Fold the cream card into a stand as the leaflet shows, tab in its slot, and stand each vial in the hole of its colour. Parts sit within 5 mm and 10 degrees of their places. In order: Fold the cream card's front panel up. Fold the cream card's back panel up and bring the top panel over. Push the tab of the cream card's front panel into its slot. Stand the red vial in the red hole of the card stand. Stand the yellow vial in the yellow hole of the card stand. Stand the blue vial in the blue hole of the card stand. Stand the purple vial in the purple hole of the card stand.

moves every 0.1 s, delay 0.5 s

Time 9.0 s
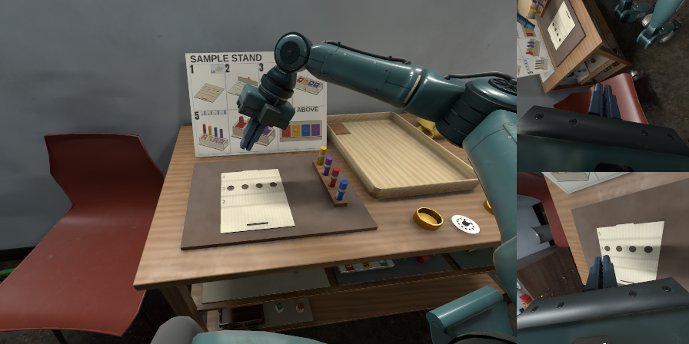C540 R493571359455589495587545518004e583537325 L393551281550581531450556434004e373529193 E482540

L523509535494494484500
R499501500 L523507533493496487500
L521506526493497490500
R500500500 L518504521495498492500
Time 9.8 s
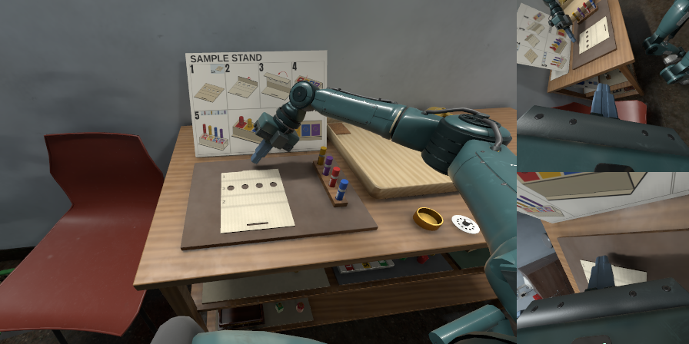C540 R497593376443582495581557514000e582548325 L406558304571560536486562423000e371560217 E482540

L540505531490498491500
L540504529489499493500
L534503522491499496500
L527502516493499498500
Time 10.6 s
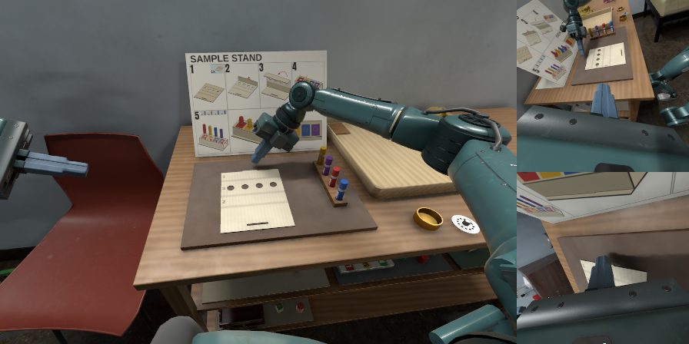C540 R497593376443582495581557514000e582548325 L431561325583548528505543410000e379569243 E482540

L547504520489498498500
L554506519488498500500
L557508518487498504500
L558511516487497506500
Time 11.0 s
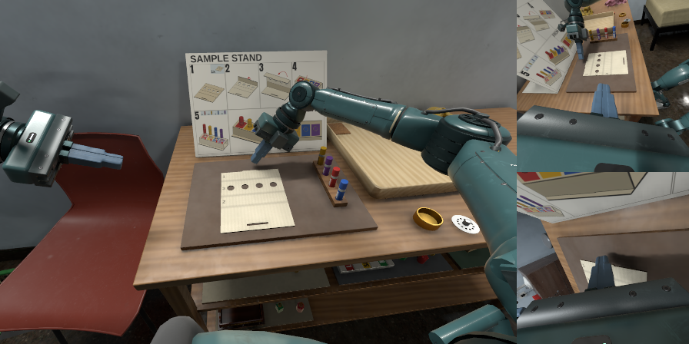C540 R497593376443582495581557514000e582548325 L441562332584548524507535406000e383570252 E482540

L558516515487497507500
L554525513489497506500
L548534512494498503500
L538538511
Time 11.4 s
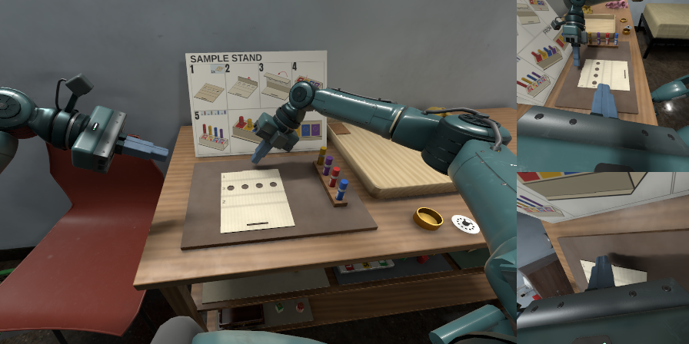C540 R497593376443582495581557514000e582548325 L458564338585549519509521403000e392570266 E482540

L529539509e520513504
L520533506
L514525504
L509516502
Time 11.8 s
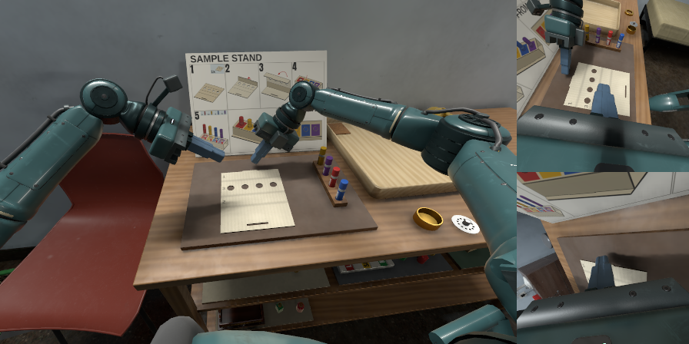C540 R497593376443582495581557514000e582548325 L486571346579561510512501401000e407566280 E482540

hold
L500502500
hold
hold
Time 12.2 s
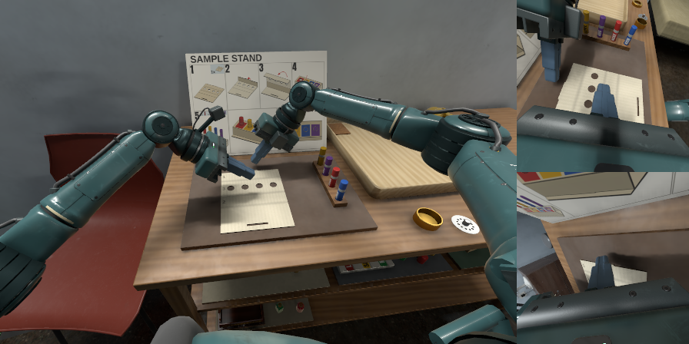C540 R497593376443582495581557514000e582548325 L500587350578561510512500401000e417572283 E482540

hold
R496502499 L497508499500500501500
R492505499 L495516499
R494508499 L496519499
R498509499 L499518500
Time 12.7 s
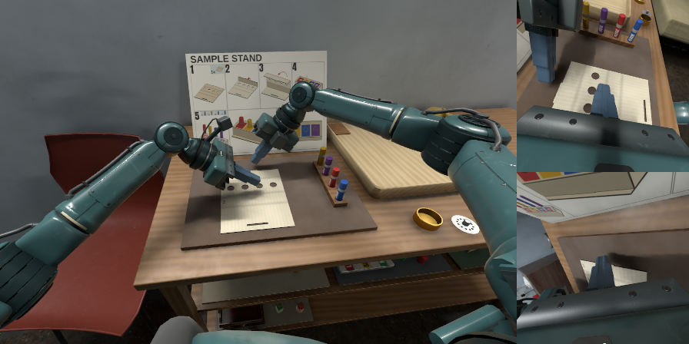C540 R497593376443582495581557514000e582548325 L502591350578561510513500401000e419573283 E482540

R500508499 L500517500
R500506499 L499520500
R500504497 L498522499
R501503495
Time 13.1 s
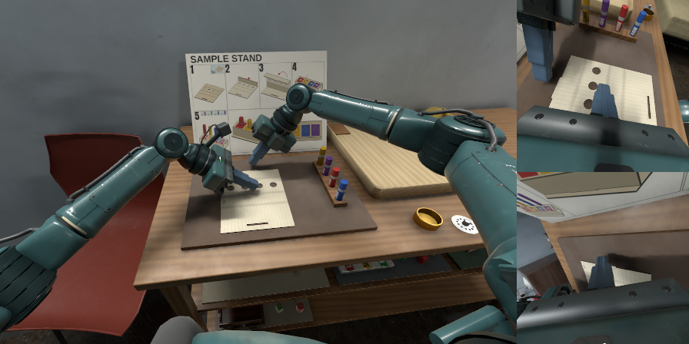C540 R495594375443582495581557514000e581549326 L501596350578562510513500401000e419575282 E482540

R501503493
R501502493
R501500495 L498522499
R500498495
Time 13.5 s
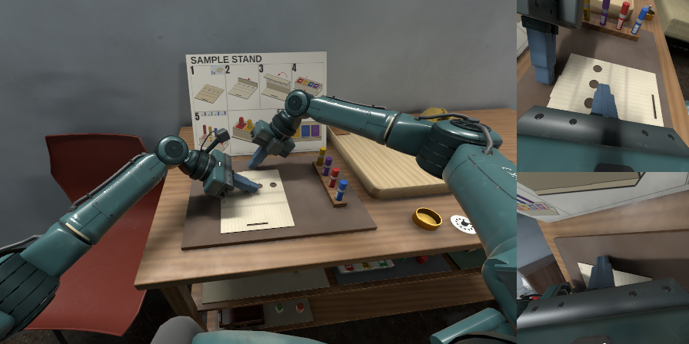C540 R495597375443582496581557514000e581550326 L501598351580559511513502401000e419577281 E482540

hold
hold
hold
R500499496
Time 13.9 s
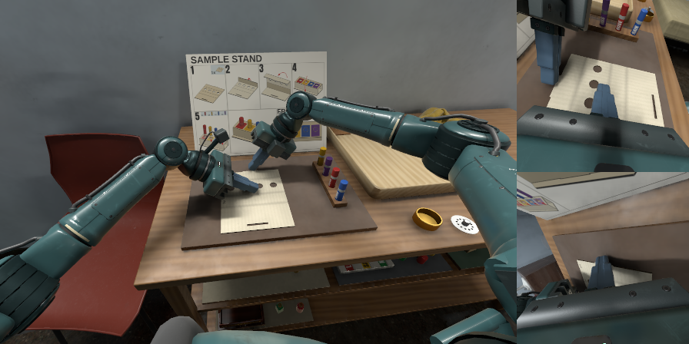C540 R495597373442582497581557515000e583550325 L501598351581558511512502401000e419578280 E482540

R500496496
R500495496
R500494495
R501493494
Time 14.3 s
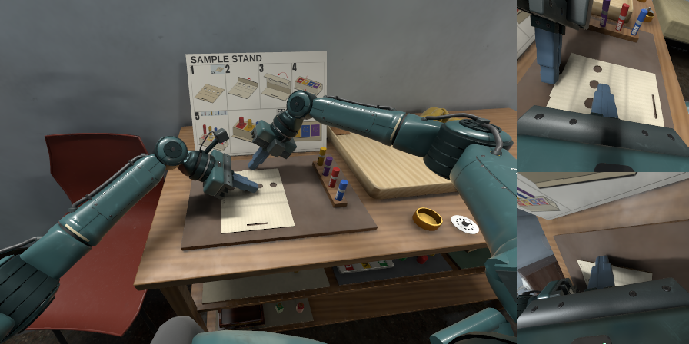C540 R495596373442582498581557515000e584550325 L501597351581558511513502401000e419578281 E482540

R501492494
R501493493
R501494491
R501496488
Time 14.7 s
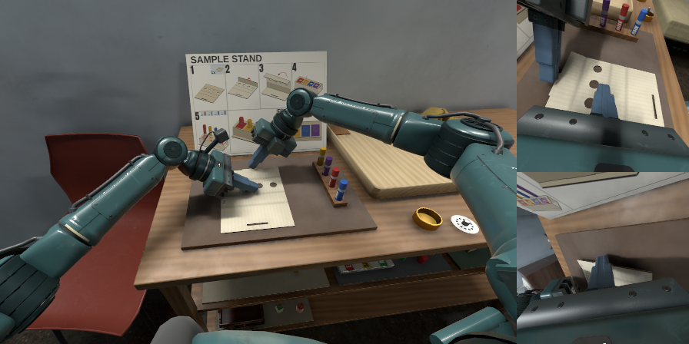C540 R495595373443582497581557515000e584550325 L501597351581558511513502401000e419578281 E482540

R502497485
R502501483 L499521497
R502505483 L499520496
R502508483e507497497 L498519496
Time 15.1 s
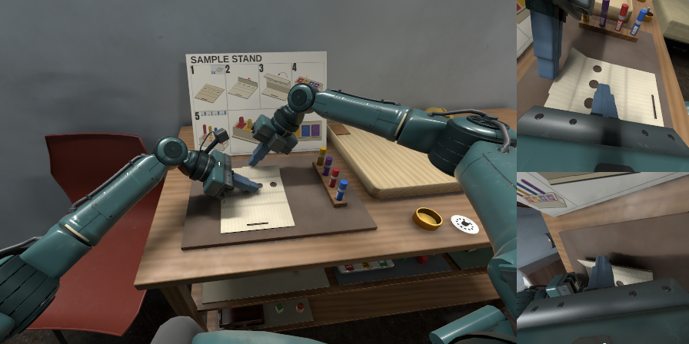C540 R495591371442582497581557515000e585548325 L501597351581558511512502401000e419578281 E482540

R502511485e506500497 L498518497
R501513487e505503497
R501515490e503504498 L499518499
R501517492e503504498
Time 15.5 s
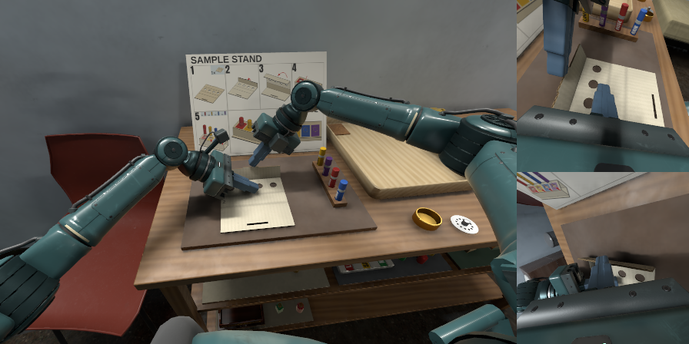C540 R496588367442581498580558515000e588547324 L501598350580558511512502401000e419578281 E482540

R500513493
R500513495
R500513497
R500511499
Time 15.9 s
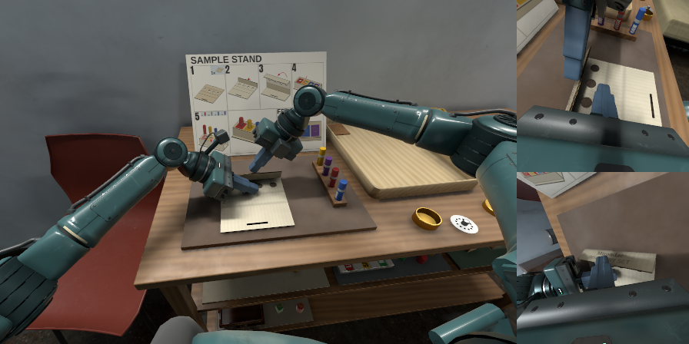C540 R497589361442581497580558515000e591547322 L501598350580559511513502401000e418578280 E482540

R500508500
R499506501
R499504502
R499499503
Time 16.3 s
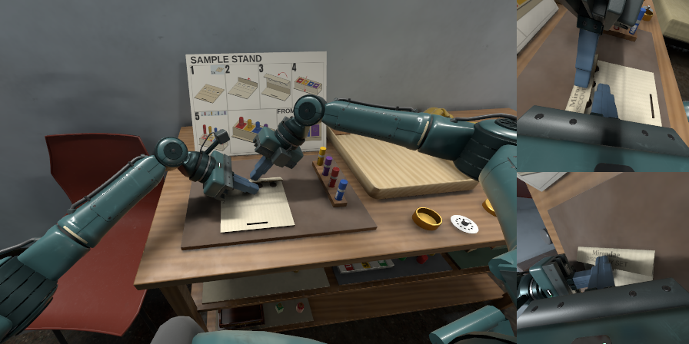C540 R497593359442582496581557514000e592548321 L501597350580559511513502401000e418578280 E482540

R499493506
R498490512
R497490517
R497495521
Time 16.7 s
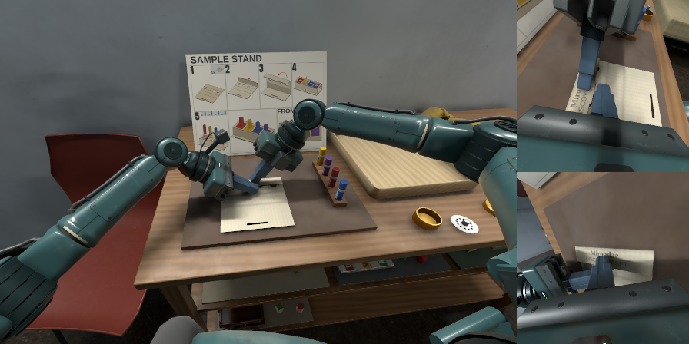C540 R497595358443582495581557514000e593549321 L501597350580559511513502401000e418578280 E482540

R497500522
R498502515500501500500
hold
R500501502
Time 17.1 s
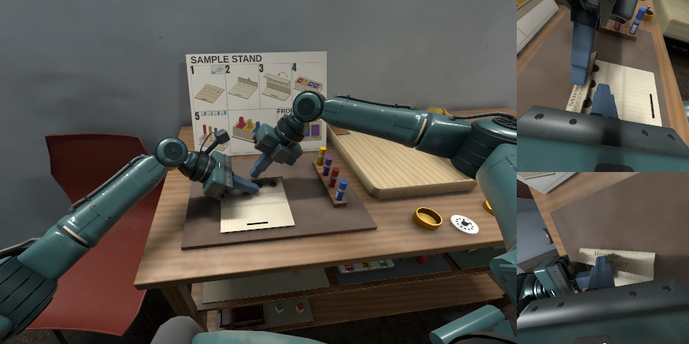C540 R497592360443582495581557514000e592548322 L501597350580559511513502401000e418578280 E482540

hold
hold
hold
R500502502
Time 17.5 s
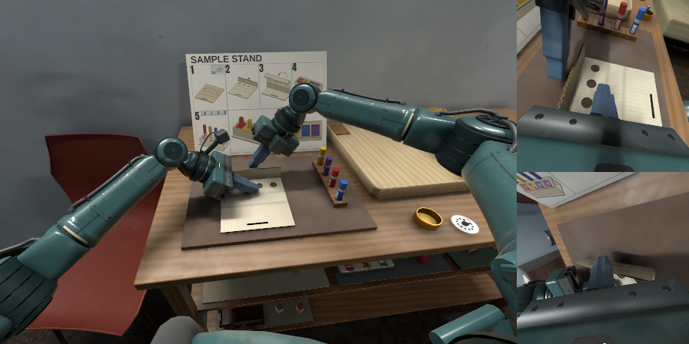C540 R496590367443582496581557514000e587548324 L501597349580559511513502401000e418578280 E482540

R501503503
hold
hold
hold
L498512499
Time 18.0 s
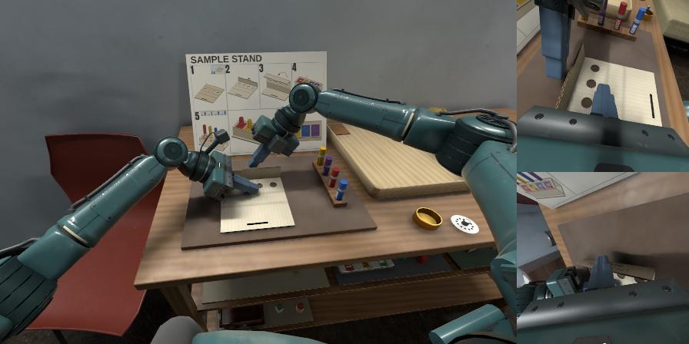C540 R496590367443582496581557514000e587548324 L501597350580559511513502401000e418578280 E482540

L498507499
L499503499
L500500499
R498501500500500497500 L498494498
R496502500500500493500 L496489496
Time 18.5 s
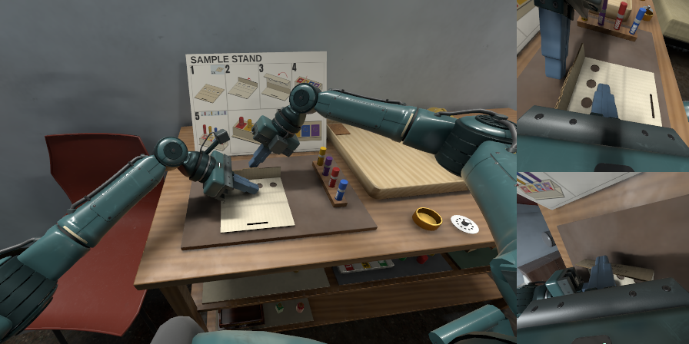C540 R496591368443582496581557514000e587548324 L501597350580559511513502401000e418578280 E482540

R494503500501500489500 L489491492
R493503499501500487500 L484497487
R492503499501500485500e475485509 L478500481e475503484
R492503499501500484500 L474501477
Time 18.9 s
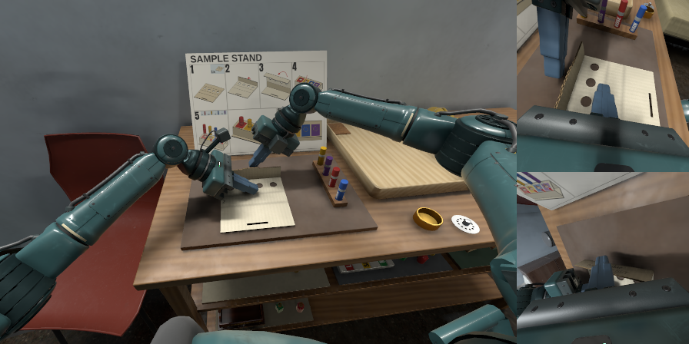C540 R496591368443582496581557514000e587548323 L501597349578561510513500401000e418577280 E482540

R492503499501500483500 L475501478
R492503499501500483500 L479501482
R493503499502500484500 L485504487
R495502499502500485500 L491507492
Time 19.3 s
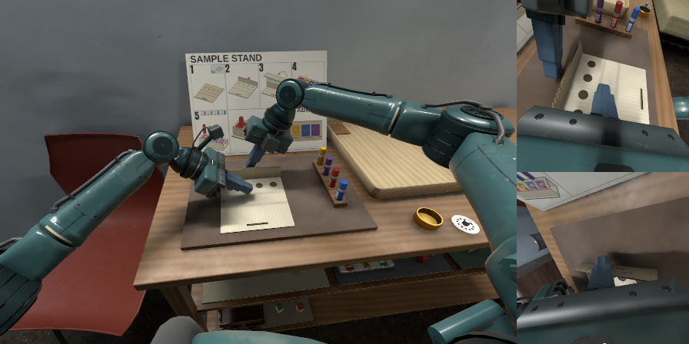C540 R494592368453588496587547514000e580545326 L497594346578562510513500401000e413577278 E482540

R497502500501500487500 L496506496
R498503500501500490500
R497507500500500494500 L500500500
R496510499
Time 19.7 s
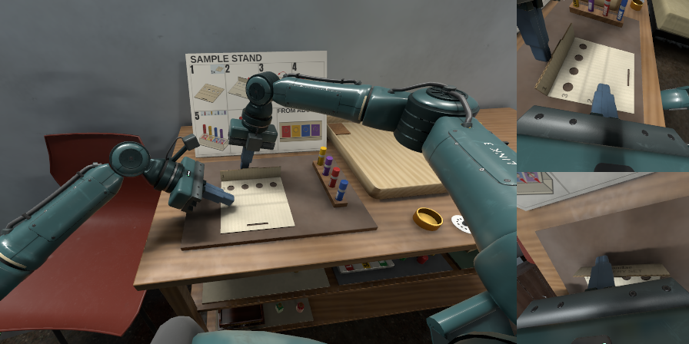C540 R491593367476597498596524515000e567539330 L487594337578562510513500401000e402579269 E482540

R497508499
hold
hold
hold
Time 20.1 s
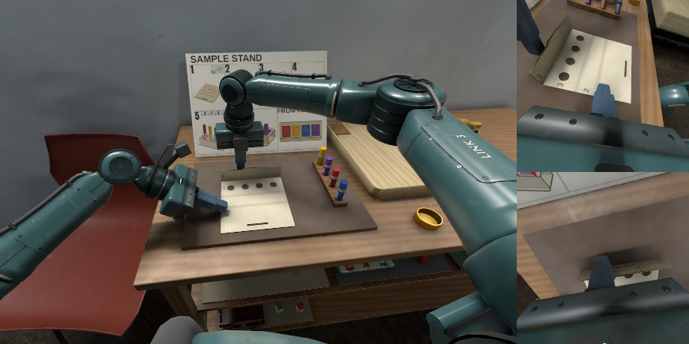C540 R489594367497600500599503515000e556536331 L483596334578562510513500401000e400580267 E482540

hold
hold
hold
R500499499
hold
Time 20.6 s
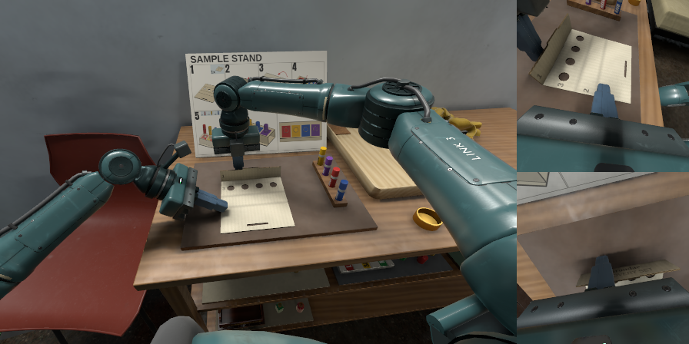C540 R487597367500600500599500515000e553538331 L483596334578562510513500401000e400580267 E482540

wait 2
R499502499 L500506500
R499505498 L500512499
R499506496 L500514499
R500504495 L499518499
R501503495
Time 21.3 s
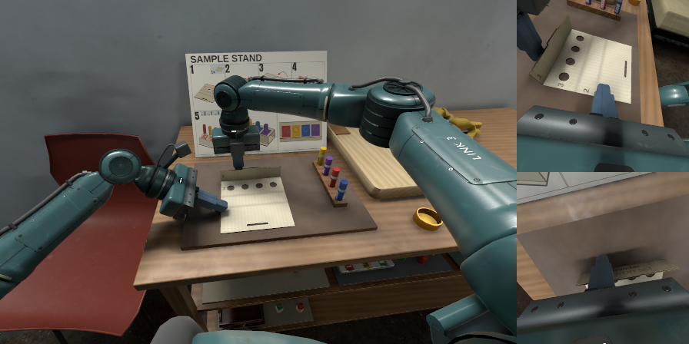C540 R487597366500600500599500515000e553537331 L483596334578562510513500401000e400580267 E482540

R501502494e506496499 L498519499
R501501493
R500499494500500500500
R500497494
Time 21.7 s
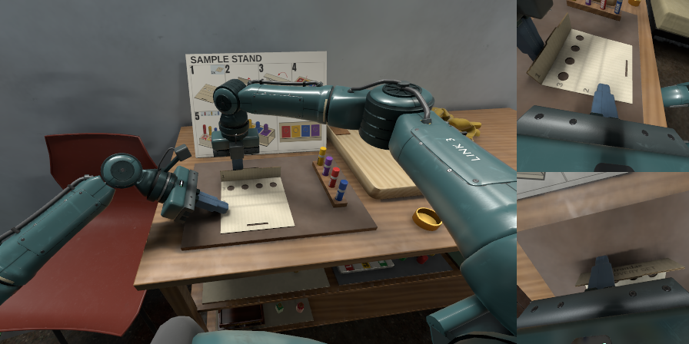C540 R487598366500600500599500515000e553538331 L484598334579560511513501401000e400581266 E482540

R499494494
R498492494
R498491494
R498488494
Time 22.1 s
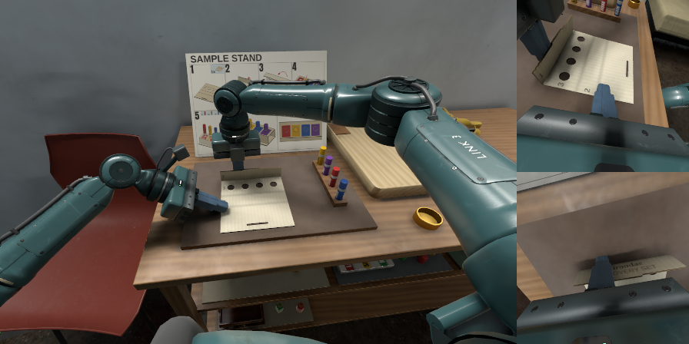C540 R488598363500600501599500514000e555537331 L484597335580559511513502401000e400581266 E482540

R498487493
R498487492
R499486492
R499485491
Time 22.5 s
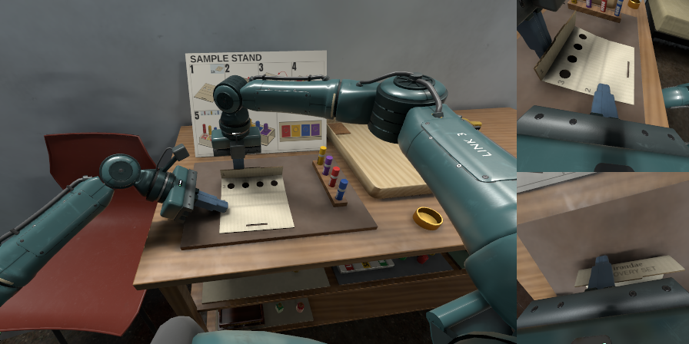C540 R488595363500600502599500514000e556535331 L484597335580559511513502401000e400581266 E482540

R499486490
R499487490
R500488489
R501490487
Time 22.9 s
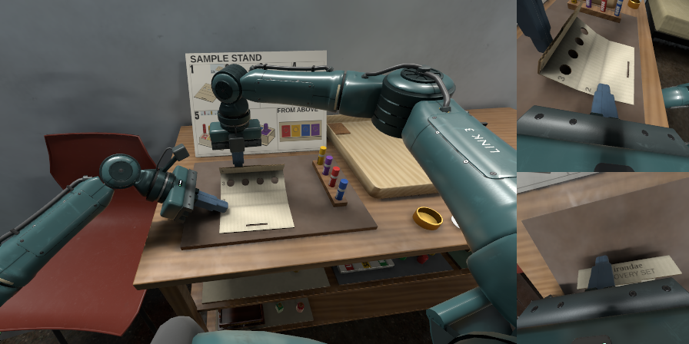C540 R488589361500600502599500514000e557533331 L484597335580559511513502401000e400581266 E482540

R502493484
R502495482e508492498
R502497480
R502500479
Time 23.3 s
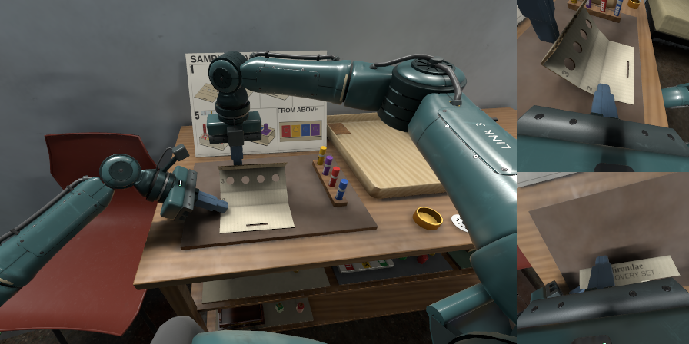C540 R488583357500600501599500515000e558530330 L484597335580559511513502401000e400581266 E482540

R503503479
R503505480
R503507481
R503508483
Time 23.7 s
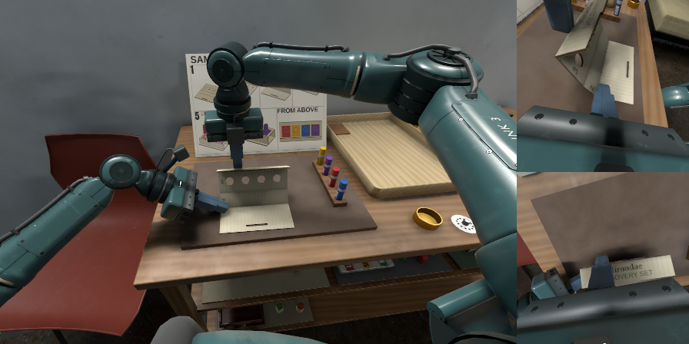C540 R489578351499600502599500514000e561527330 L484598334580559511512502401000e400582266 E482540

R503510484
R503511484
R503513485
R503515487
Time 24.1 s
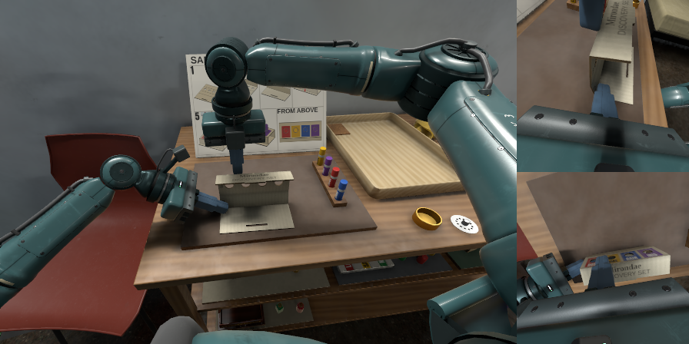C540 R490576343499600502599500515000e564525329 L484598334580559511512502401000e400582266 E482540

R503516489
R503517490
R503517492500500500500
R502516494
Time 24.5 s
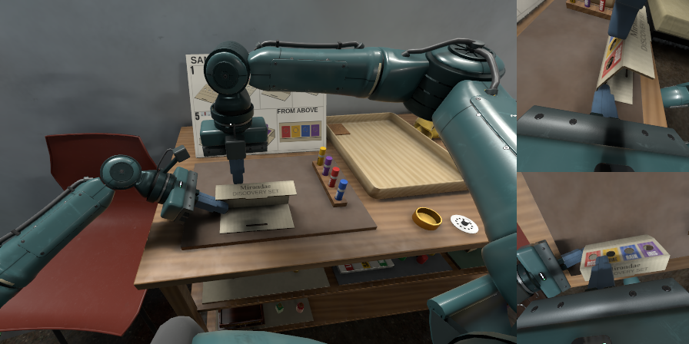C540 R491576335500600501599500515000e566525329 L484598334580559511512502401000e400582266 E482540

R502516496
R502515497
R502513498e500501500 L499518500
R501512499 L499514500
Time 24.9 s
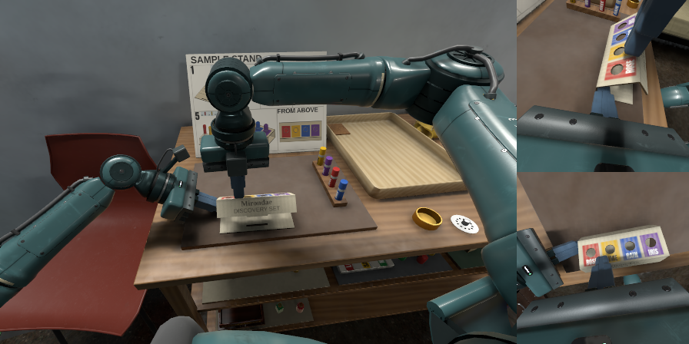C540 R491580330500600500599500515000e567527329 L484597334580559511512502401000e401582266 E482540

R501511501 L498509500
L499505500
R500504501 L498501500
L493499499
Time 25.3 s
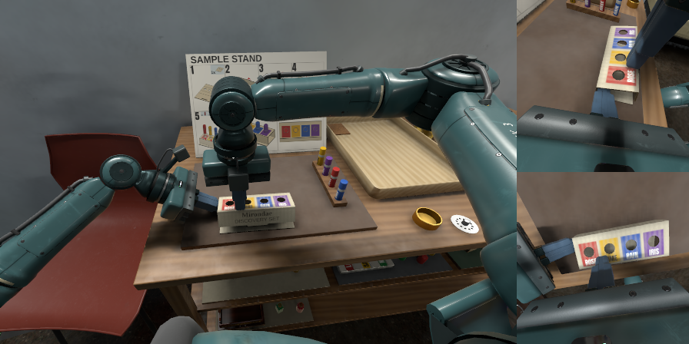C540 R492586326499600501599501515000e567529329 L484597334580559511512502401000e400582266 E482540

L487497497
L486496493
L487497489
L492499492
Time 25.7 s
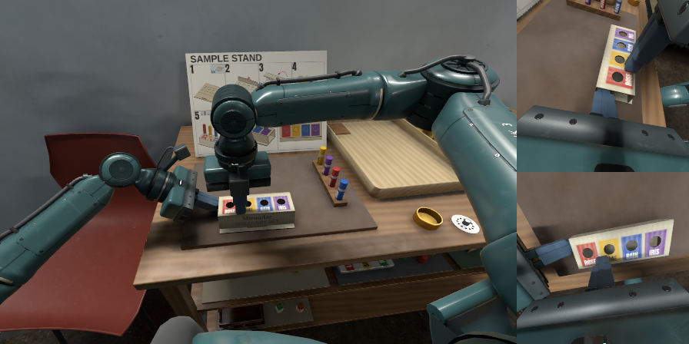C540 R492588326499600500599501515000e567529329 L483597334579561510512500401000e400581266 E482540

hold
hold
hold
hold
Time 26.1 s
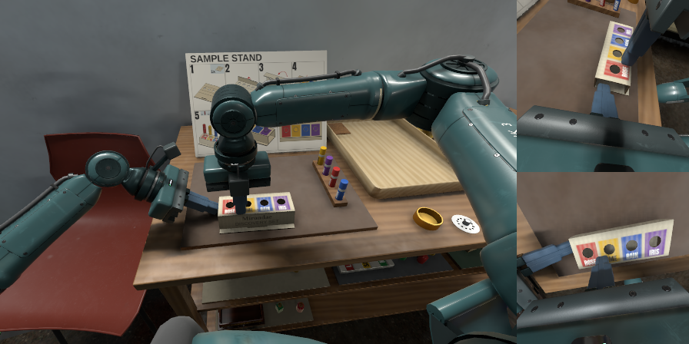C540 R492588326500600500599500515000e567529329 L479596332578562510513500401000e397580264 E482540

L500501497500502500540
L500502495500503500540
L500502496500502500540
L500501499500501500540
L500501500500500500540
L500501500500500500540
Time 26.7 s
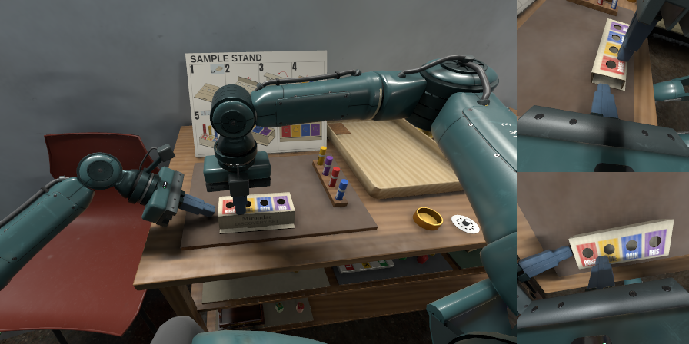C540 R492588326500600500599500515000e567529329 L477596330578562510512500401000e396580262 E482540

L500501500500500500540
L500500500500500500540
hold
hold
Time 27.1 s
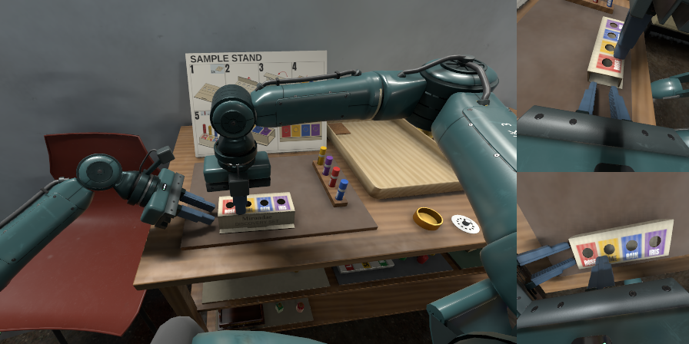C540 R492588326500600500599500515000e567529329 L477596328578562508510500400029e396580262 E482540

hold
L501501501
L508502501
L515502502
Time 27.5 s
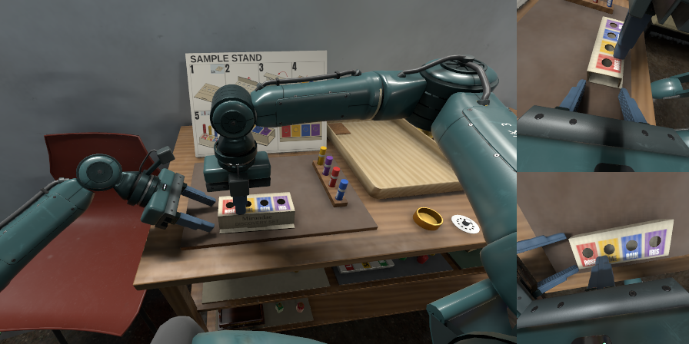C540 R492588326500600500599500515000e567529329 L477596328578562508510500400060e395580262 E482540

L518502502
L517502502
L511502501
hold
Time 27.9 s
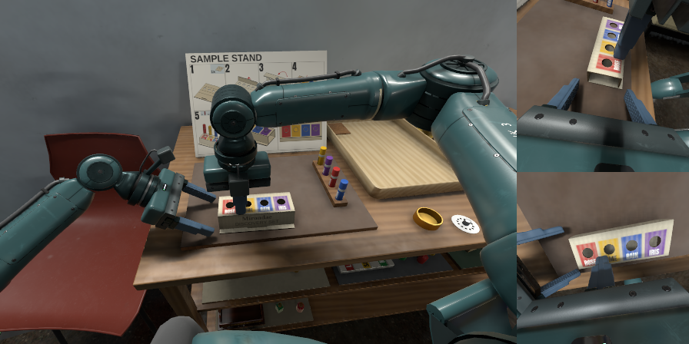C540 R492588326500600500599500515000e567529329 L478596328578562508510500400082e396580262 E482540

hold
L500500500499500500493
hold
L500500500500500500493
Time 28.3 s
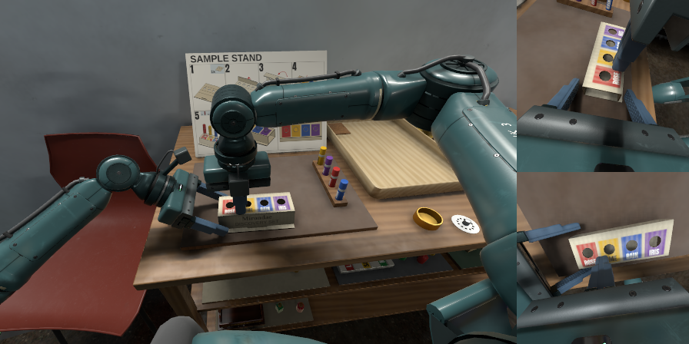C540 R492588326500600500599500515000e567529329 L485597329578562508510500400082e399581265 E482540

hold
L499500501500500500493
Le498496501
L500500500500500500493
hold
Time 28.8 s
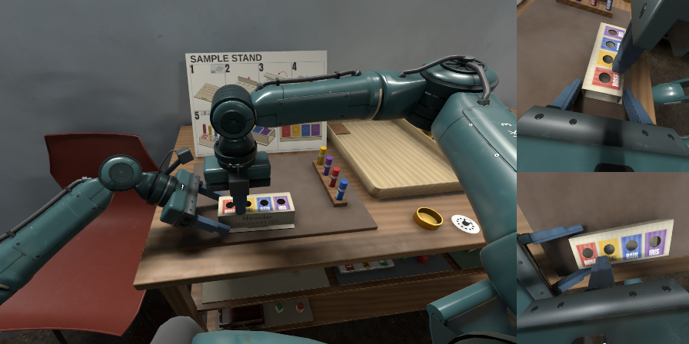C540 R492588326500600500599500515000e567529329 L485597329578562507510500400075e400581265 E482540

L500500500500500500493
hold
L500500499500500500493
R500505501
